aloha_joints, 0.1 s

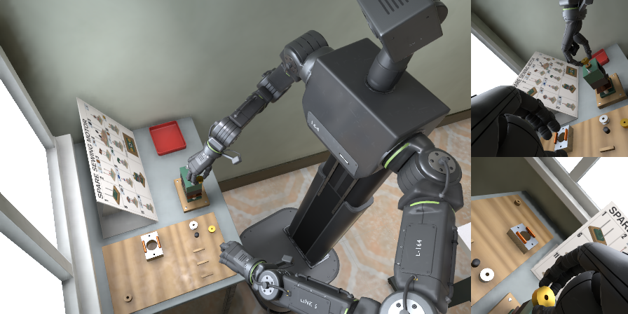R joints -16 29 -12 128 7 -70 27, 384 -222 193, 0 0 -100, 100 1 0, 17, tips 12 25 104, 19 55 105, 5 55 105, -9 35 47, -18 36 43. L joints 92 43 -133 107 25 6 48, 442 65 256, 7 -29 -96, -24 92 -29, 19, tips 12 -24 104, 20 -55 105, 5 -55 105, -8 -34 56, -18 -33 50. Torso joints 941. Base. Camera 661 303 1220, -34 -44 -83, -85 52 8
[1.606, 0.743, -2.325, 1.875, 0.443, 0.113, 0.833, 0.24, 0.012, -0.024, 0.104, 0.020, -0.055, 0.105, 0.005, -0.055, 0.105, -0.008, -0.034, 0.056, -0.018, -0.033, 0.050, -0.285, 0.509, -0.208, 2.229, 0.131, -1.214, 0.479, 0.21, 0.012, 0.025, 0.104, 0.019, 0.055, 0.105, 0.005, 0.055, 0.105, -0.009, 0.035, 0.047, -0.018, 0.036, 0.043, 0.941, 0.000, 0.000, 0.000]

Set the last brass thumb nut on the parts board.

[1.606, 0.743, -2.324, 1.876, 0.443, 0.112, 0.832, 0.24, 0.012, -0.023, 0.104, 0.020, -0.055, 0.105, 0.005, -0.055, 0.105, -0.008, -0.034, 0.056, -0.018, -0.033, 0.051, -0.261, 0.346, -0.328, 2.128, -0.105, -1.193, 0.564, 0.03, 0.013, 0.040, 0.100, 0.019, 0.048, 0.103, 0.005, 0.048, 0.102, -0.009, 0.035, 0.047, -0.018, 0.036, 0.043, 0.941, 0.000, 0.000, 0.001]
